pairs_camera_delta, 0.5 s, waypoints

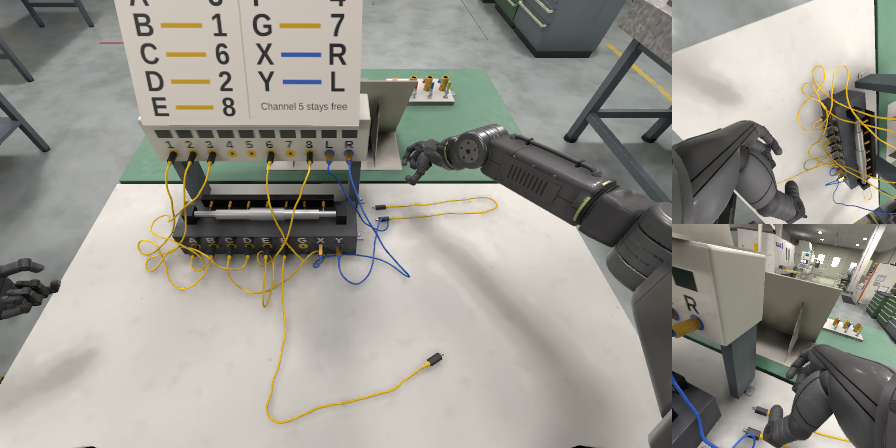R 159 -118 729, -49 55 67, -2 -78 63, 23, tips 13 14 91, 13 64 92, 5 37 63, -8 34 56, -18 32 50. L -439 80 488, 92 -19 35, 17 -59 -79, 23, tips 14 -15 91, 14 -64 92, 6 -37 62, -8 -34 55, -18 -33 50. Base. Head 0 53. Camera 675, 0 -61 -80

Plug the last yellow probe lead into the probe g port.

R: position x=+15 y=+84 z=+100 rotation rx=+1.7 ry=+3.2 rz=-4.7 grip=+1 thumb thumb_x=-1 thumb_y=-1 thumb_z=+0 index index_x=+0 index_y=+0 index_z=+0 middle middle_x=+0 middle_y=+0 middle_z=-1 ring ring_x=+0 ring_y=+0 ring_z=-1 little little_x=+1 little_y=+0 little_z=-1 | L: position x=+0 y=+0 z=+0 rotation rx=+0.1 ry=+0.1 rz=+0.0 grip=+1 thumb thumb_x=+0 thumb_y=+1 thumb_z=+1 index index_x=+0 index_y=+0 index_z=+0 middle middle_x=+0 middle_y=+0 middle_z=+0 ring ring_x=+0 ring_y=+0 ring_z=-1 little little_x=+0 little_y=+0 little_z=+0 | base forward=+0 left=+0 turn_left=+0.0
